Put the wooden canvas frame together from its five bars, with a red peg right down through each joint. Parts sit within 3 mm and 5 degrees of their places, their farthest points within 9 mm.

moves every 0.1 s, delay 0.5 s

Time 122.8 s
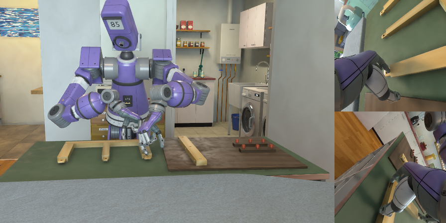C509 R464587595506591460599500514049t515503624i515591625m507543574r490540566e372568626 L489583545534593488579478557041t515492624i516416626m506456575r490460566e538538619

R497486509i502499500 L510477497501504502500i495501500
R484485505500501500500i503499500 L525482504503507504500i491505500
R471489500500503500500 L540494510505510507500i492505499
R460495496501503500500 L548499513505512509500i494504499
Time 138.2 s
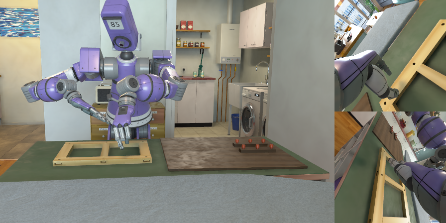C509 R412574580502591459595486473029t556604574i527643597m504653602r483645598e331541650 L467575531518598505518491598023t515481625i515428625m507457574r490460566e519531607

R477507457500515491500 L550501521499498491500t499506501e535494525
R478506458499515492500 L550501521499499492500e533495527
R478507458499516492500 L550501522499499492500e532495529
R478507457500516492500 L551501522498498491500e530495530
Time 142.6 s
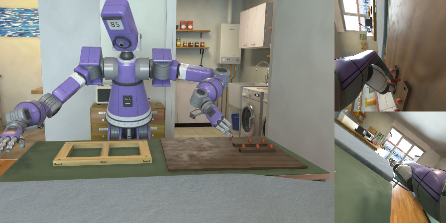C509 R372585503510588453518452414029t555604574i527643597m504653602r483645598e361554619 L564576574575565489514500599004t515468625i516442626m506457569r490459561e571523662

L450500485500511500500e484509472
L450500485500512500500e482508471
L450500484500512500500e480508472
L450501485500511501500e478509473
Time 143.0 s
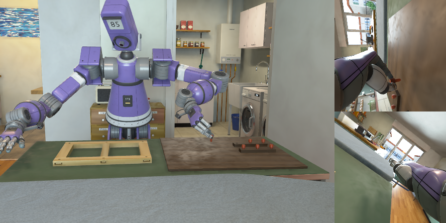C509 R372585503510588453518452414029t555604574i527643597m504653602r483645598e361554619 L541576566573565477530500595004t515468625i516442626m506457569r490459561e566529650

L450499484500512501500e477507474
L449500485500512500500e475507474
L449500485500512500500e473506474
L451500485500512500500e473505477
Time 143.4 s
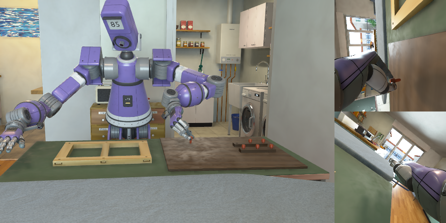C509 R372586503510588453518452414029t555604574i527643597m504653602r483645598e361554619 L519576559568565465546500589004t515468625i516442626m506457569r490459561e558533637

L451500484500512500500e472503478
L449500484500512500500e470502478
L451500485500511500500e470502481
L450499485500511501500e469501482
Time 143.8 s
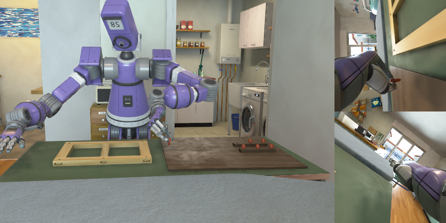C509 R372585503510588453518452414029t555604574i527643597m504653602r483645598e361554619 L500576552561565455559500581004t515468625i516442626m506457569r490459561e550535629

L450499485499512501500e468499483
L450501485500512500500
L452500484500511500500
L451500484500511501500
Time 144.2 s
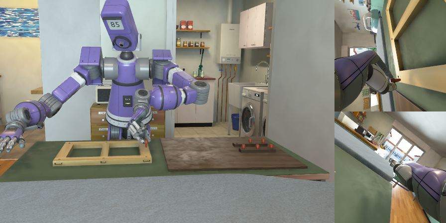C509 R372586503510588453518452414029t555604574i527643597m504653602r483645598e361554619 L475576544552565444574499568004t515468625i516442626m506457569r490459561e534537616

L451500485500512501500
L451500485499512500500e463493491
L451500484499511500500
L452499484500511501500
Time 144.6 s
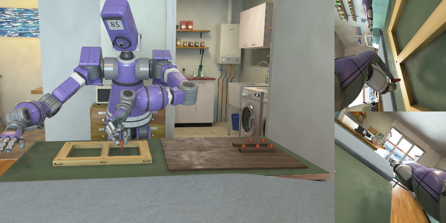C509 R372585503510588453518452414029t555604574i527643597m504653602r483645598e361554619 L455576538543565437583499556004t515468625i516442626m506457569r490459561e523537610

L456502486500511501500
L461503488500512500500
L469505491500513500500
L477505493500512500500
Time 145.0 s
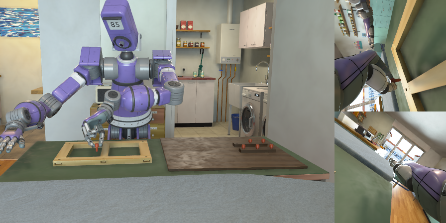C509 R372585503510588453518452414029t555604574i527643597m504653602r483645598e361554619 L430576530530564430592499539004t515468625i516442626m506457569r490459561e502534605

L485506495500510500500
L490504497500508501500
L496502499
hold
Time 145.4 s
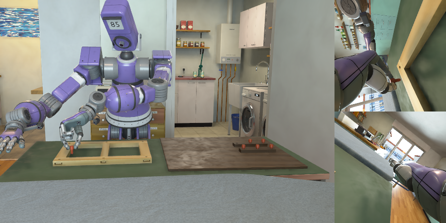C509 R372585503510588453518452414029t555604574i527643597m504653602r483645598e361554619 L413576524520565427597499525004t515468625i516442626m506457569r490459561e489533604

hold
Lt500495498i500503499m500500499
hold
L500503500499500500500
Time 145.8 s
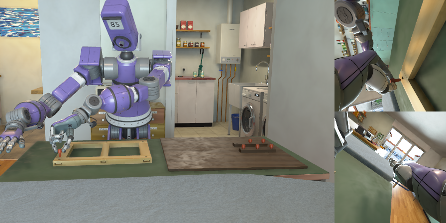C509 R372585503510588453518452414029t555604574i527643597m504653602r483645598e361554619 L405579522508565424599499510004t515468625i516442626m506457569r490459561e481531605

L500505500
L500505500
L500504500
L500504501
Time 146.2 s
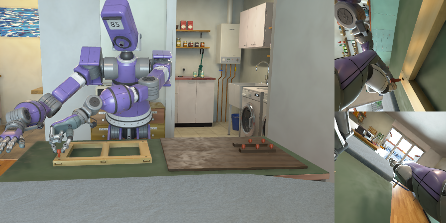C509 R372585503510588453518452414029t555604574i527643597m504653602r483645598e361554619 L404579522507565424600500509004t515467624i516442626m507456569r490459561e481531605

L500503501
hold
hold
L500502500t501498500i500502500
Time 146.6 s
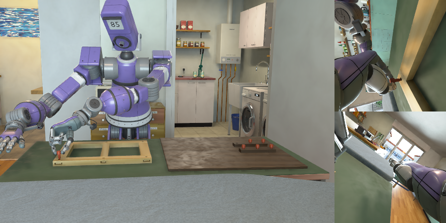C509 R372585503510588453518452414029t555604574i527643597m504653602r483645598e361554619 L404581522507564424600500509003t515467624i516441626m507456568r490459561e481532606

L500503500t501500500i500501500
Lt500501500i500499500
L500499500t500502500i500499500
L501495500t500503500i500498500
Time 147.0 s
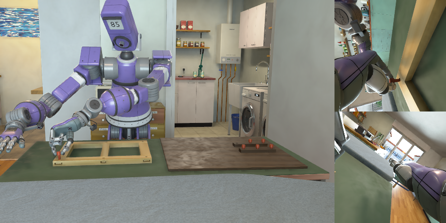C509 R372585503510588453518452414029t555604574i527643597m504653602r483645598e361554619 L404581522507564424600500509003t514467624i516441626m507456568r490459561e481533606

L501489499t500503500i500497500
L504481499500499501500t500509500i499490499m500500502r500500502
L509477500500498501500r500501503
L526482504500496500500t501505500m500499503r500501504
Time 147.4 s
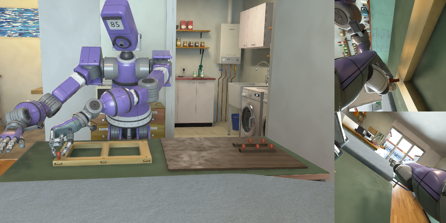C509 R372585503510588453518452414029t555604574i527643597m504653602r483645598e361554619 L404582522507564424600500509005t514468624i515440626m507456568r490459561e480533606

L543492508500494500500m500500502
L552499509501493500500i500499500m500500502
L553501510501493500500m500500502r500500501
L553501510500493500500m500500502
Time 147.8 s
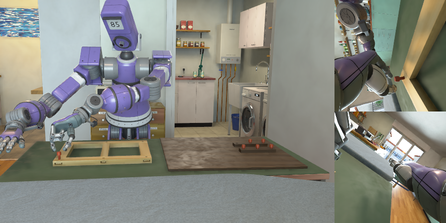C509 R372585503510588453518452414029t555604574i527643597m504653602r483645598e361554619 L406576522507564424599501510014t514474624i515434626m507457569r490459562e483531605

L554502511500493500500
L553502510501493500500m500500501
L555502510501492500500
L553502510501492500500
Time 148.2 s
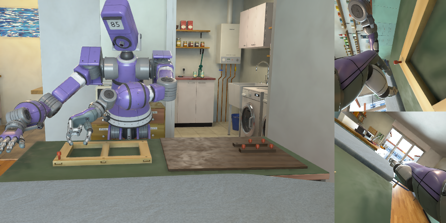C509 R372585503510588453518452414029t555604574i527643597m504653602r483645598e361554619 L427572526515565425598501520020t515477624i515429625m507456572r490460566e506532605

L552501510501493500500
L554501511500493500500
L554501510500493500500
L552502510501493500500e533493523
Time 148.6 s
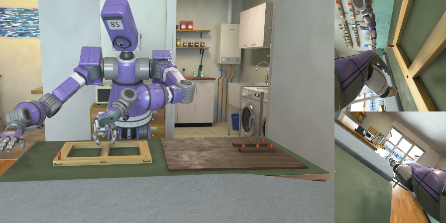C509 R372585503510588453518452414029t555604574i527643597m504653602r483645598e361554619 L448573530522565427596501529020t515477624i515429625m507457574r490460566e521535609

L552502510501493500500
L554501510500492499500
L553500510500493500500
L553501510501493500500
